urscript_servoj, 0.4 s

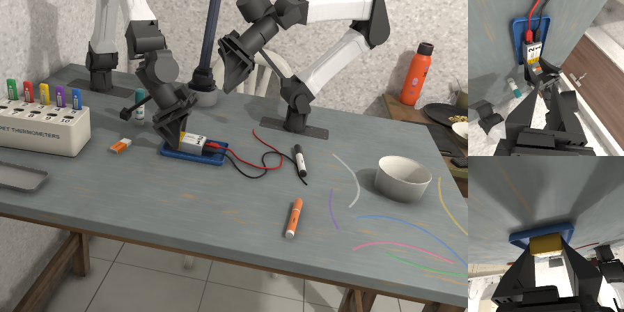R joints 45 18 111 25 62 -42, 310 27 21, -6 61 -79, -100 -7 2, 50. L joints 59 -45 141 33 105 -43, 247 128 157, 61 -51 -61, 75 11 65, 24. Camera 1227 308 550, -86 -13 -50, -21 97 12
servoj([0.7840, 0.3216, 1.9290, 0.4292, 1.0773, -0.7280]) # right
rq_move(86) # right
servoj([1.0381, -0.7797, 2.4532, 0.5796, 1.8358, -0.7568]) # left
rq_move(174) # left

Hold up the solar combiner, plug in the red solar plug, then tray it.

servoj([0.7847, 0.3306, 1.9403, 0.3742, 1.0704, -0.7270]) # right
rq_move(120) # right
